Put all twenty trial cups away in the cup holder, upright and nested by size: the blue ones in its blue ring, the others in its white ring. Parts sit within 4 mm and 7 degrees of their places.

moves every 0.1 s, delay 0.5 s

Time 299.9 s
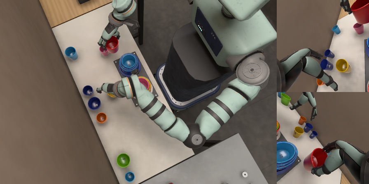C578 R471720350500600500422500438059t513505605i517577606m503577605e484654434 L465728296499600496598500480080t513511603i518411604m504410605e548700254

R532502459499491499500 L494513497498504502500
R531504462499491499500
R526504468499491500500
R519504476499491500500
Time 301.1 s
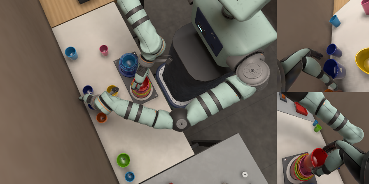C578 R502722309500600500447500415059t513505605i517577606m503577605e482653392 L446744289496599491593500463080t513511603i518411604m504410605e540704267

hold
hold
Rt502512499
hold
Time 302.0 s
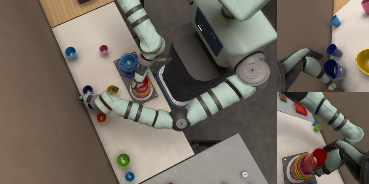C578 R502722309500600500447500415059t512505605i518576605m503576605e482653392 L446744289496599491593500463080t513511603i518411604m504410605e540704267

R501524501i500499500 L501501500t500498500i500497498m500505500
R501519501m500499500 Li500497498m500505500
R501511500t500502500 L502498501t500499499i500496498m500505500
R501506500 Lt500497500i500492498m500505500
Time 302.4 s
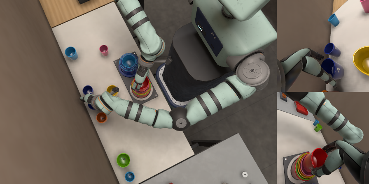C578 R502727309500600499447500415062t512503604i518578605m503577605e481658391 L446748290496600491593500463074t513504605i518420607m504415605e540707268

Rt500503501i500498500 Lt500496500m500505500
R501499501 Lt500496500m500505500
Rt499503501 Lm500505500
Lt500497500m500505500
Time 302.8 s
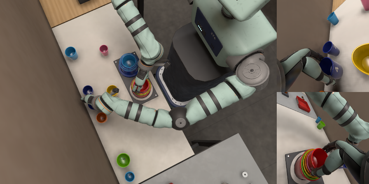C578 R502736309501600499447500415063t512503604i518578605m503578605e480663389 L445750290496599491593500463068t513501605i518421607m504420605e540707268

Rt501499500 Lt499497500m500502500
Rt502503500i500496501m500498500 Li500502501
Rt502508500i500493501m500497500 Lt500493500i500505501m500502499
Rt501511500i500492500m500496500 Lt501490500i500507502m500504499
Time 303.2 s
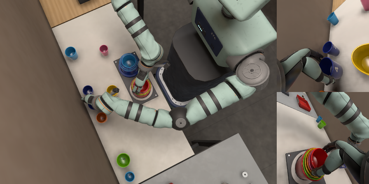C578 R502738309500600499447499415062t512503605i518578605m503578605e479664388 L446750290496599491593500463065t513498605i518414605m504426605e540707268

Rt500510500
Lt500491500i500504501m500507500
Rt500505500i500496500m500498500 Lm500507499
R501497500t500501500i500500501m500501500 Li500502500
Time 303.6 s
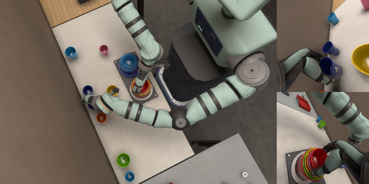C578 R502738309500600499447499415063t512502605i518577605m503577605e479664388 L446750290496599491593500463063t513496605i518414605m504428606e540707268

Rt500499500i500501500
Rt500498500i500502500m500502500 Lm500507499
Rt500498500i500502500m500502500
Rt500497500i500503500m500503500
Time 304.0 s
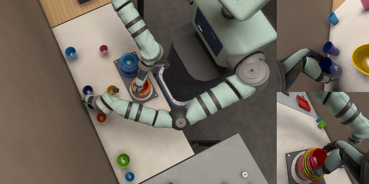C578 R502738309500600499447499415060t512504605i518576605m503576605e479664388 L446750290496599491593500463056t514493605i518421607m503427605e540707268

R501498501t500493500i500507500m500508500
R501496501t500493500
R500492502
R499487503
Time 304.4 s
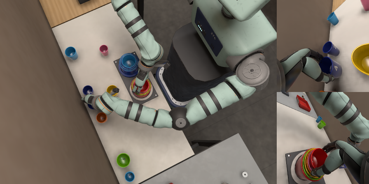C578 R502738309500600499447499415063t512502605i518578605m503577605e479664388 L446750290496599491593500463055t514493605i518423607m503427605e540707268

R495485508500504500500i499500500 Lt498492499
R487487517500511500500t501499500
R481491525501516500500
R477494529501517500500 Lt499491500i500501500m501509499
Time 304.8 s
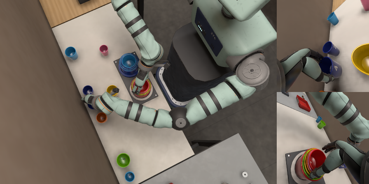C578 R502737309500600499447499415077t512495605i518585605m503584605e479664388 L446750290496599491593500463055t514493605i518422607m503427605e540707268

R476496530500518500500
R476497531500518501500
R475497531501518501500 L502493501
R475496530501518500500 L503482502
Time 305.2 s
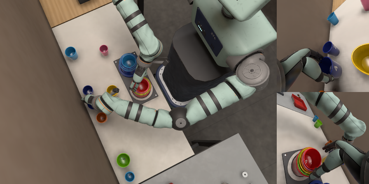C578 R499732313500600499441499419080t512493604i518586605m503586605e479660393 L446750290496600491593500463055t513493605i518422607m503427605e540707268

R476496530501518500500 L506472506500499500500
R476497531501518500500 L512464514500498500500
R476497530501518500500 L518462521500496499500
R475496530501518501500 L523464527500495499500
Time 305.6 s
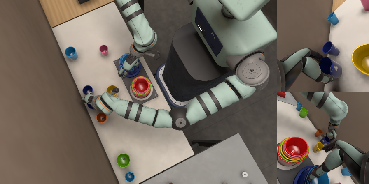C578 R487731327500600499420499440080t513493604i517586605m503586605e479657407 L446749290496599491593500463055t513493605i518424607m503428605e540707268

R475496531501518501500 L527471531500496500500
R475496530501518500500 L530478535500496500500
R476496530501517500500 L532483537500496499500
R476496530501517501500 L532485538500496499500
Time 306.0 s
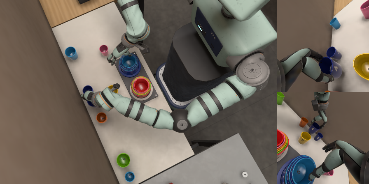C578 R476730341501600499407500464080t513493604i517586605m503586605e480656417 L449737294496599491594500466055t513493605i518424607m503428605e541702264

R475496530500518501500 L532485538501495499500
R476496530500518500500 L533486539501495499500
R477497529501518500500 L533489539500496499500
R477496528501518501500 L533496539500496499500
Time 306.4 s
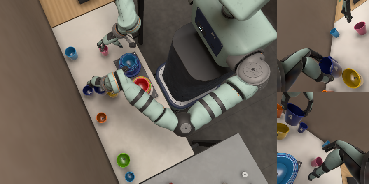C578 R464728354501600500400501491081t513493604i517586605m503586605e482655427 L461726308496599490596501472055t513493605i518423607m503428605e542698261

R480496525501517501500 L530501535500496499500
R485497519501517501500 L525502528500496499500
R490497512501514501500 L517501518500497500500
R496497504500507500500 L509500508
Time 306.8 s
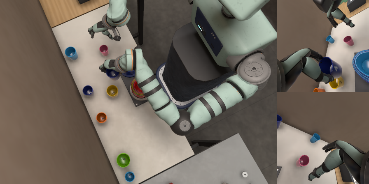C578 R454728366501600499401501514081t513493604i517586605m503586605e483655433 L473721323497599490598501479055t513493605i518423607m504428605e540694263

R500498500500502500500
hold
hold
L501498500
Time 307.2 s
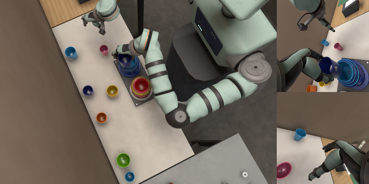C578 R445727378500600500410500543081t513493604i517586605m503586605e484656435 L486721339498599490599500485055t513493605i518423607m504428605e535688270

hold
R502498499
hold
L502498499500499500500
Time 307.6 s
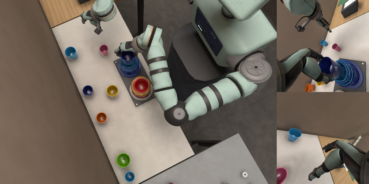C578 R444727378500600500411500546081t513493604i517586605m503586605e484656435 L487721340498599490599500486055t513493605i518423607m504428605e535688270

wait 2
L502505501502500500500
L502512501
L502518500502500500500
L502523500t501491499
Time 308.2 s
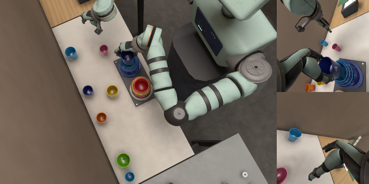C578 R444727378500600500411500546081t513493604i517586605m503586605e484656435 L487721340499599490599500486055t513493605i518423607m504428605e534688271

L502523500
L501520500
L501515500
L502509499
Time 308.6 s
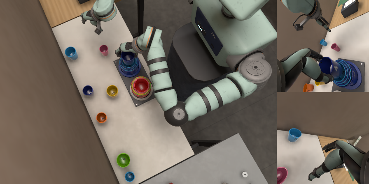C578 R444727378500600500411500546081t513493604i517586605m503586605e484656435 L487724340499600491599500487055t513493605i518423607m504428605e535690270

L502503499
Lt499492500m500508499
hold
hold
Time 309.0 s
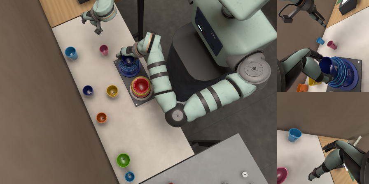C578 R444727378500600500411500546081t513493604i517586605m503586605e484656435 L487735340499600492599500487054t514493604i518423607m503428605e536699270

R493503494t500503500i500497500 L501497500t499496500m500504500
R484507487t500505501i500498501m501499500 Lt500499500m501500500
R476512481t500502500i500499500m501498500 Lt500501500i500499500m500499500
R469516476t500501500i500499500m500499500 L501498499t500502500i500498500m500499500
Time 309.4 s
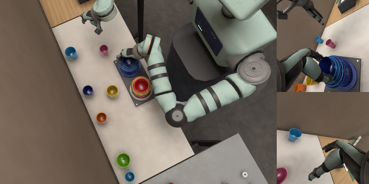C578 R444727378500600500411500546081t513493604i517586605m503586605e484656435 L487737340499600492599500487055t514493604i518423607m503428605e537700270

R466517474t500505501i500496501m500498500 L501496499t500502500i500497500m500498500
R465517474t499500500i500501500m499500500 L502493500t500503500i500497500m500497500
R465518474t500504500i500499500m500498500 L502484500t500511500i500490496m500490500
R467517475t500507500i500496500m500497500 L501475497t499511500i500490496m500490500
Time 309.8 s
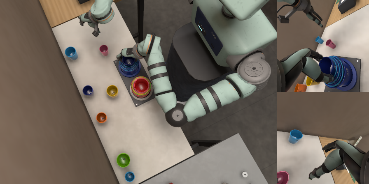C578 R440729376501600500411500546077t513496605i517584606m503586605e482657432 L487737340499600492599500487056t514493605i518423607m503427606e537700270

R473513479t500510501i500494501m500496500 L501471483
R480510484t500497500i500502500m500499500 L501473468500499500500i500495499
R490504491t500492499i500503499 L500481456501498500500i500498499
R498500497 L499490450501497500500
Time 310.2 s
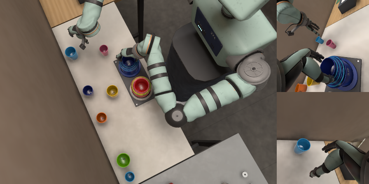C578 R425737365501600501411501546072t513499605i517582606m503584605e477665417 L487736340499600492599500487061t514496605i518420607m503424605e536699270

Ri500501499 L499496447i500502501e528509468
L499499447501498500500i500503501
L499500447501497500500
L499501447
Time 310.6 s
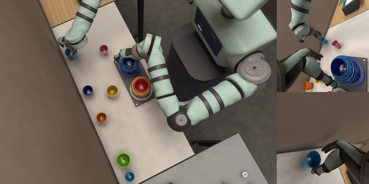C578 R412744356502600501411501546063t513505606i517579607m503581605e475674403 L487725333499600493599500487080t513507604i517413605m503415606e539692264

L499502447500498500500
L499502447501497500500
L499504447
L499507448500498500500
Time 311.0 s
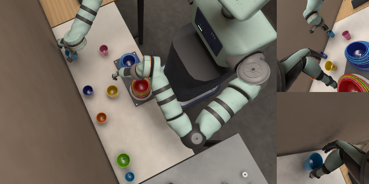C578 R412744355501600500411500546073t513497605i517582605m503582605e475675402 L486723310499600495600501490080t513507604i517413605m503415606e551694250

L498509449500497500500
L498509449501497500500
L499509448501498500500
L499508448500498500500
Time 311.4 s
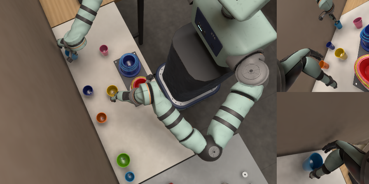C578 R412744355500600500411500546073t513496604i517582605m503582605e475675402 L485724283499600496600500494079t513507604i517415605m503415606e567696238

L499508449500497500500
L499510450
L499514453500498501500
L499519457501497501500
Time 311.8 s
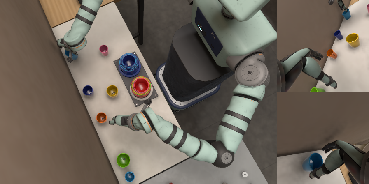C578 R412744355500600500411500546073t513496604i517582605m503582605e475675402 L483729260500600498600500498079t513507604i517415605m503415605e576698235

L499522468501497500500
L500522481500498500500
L500513492
L500503499
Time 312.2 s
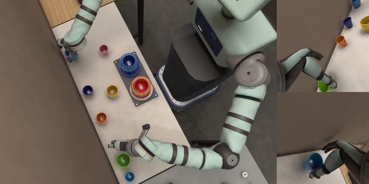C578 R412744355500600500411500546073t513496604i517582605m503582605e475675402 L483733240500600499600500500079t513507604i517415605m503415605e578699234

hold
L501498502
hold
hold
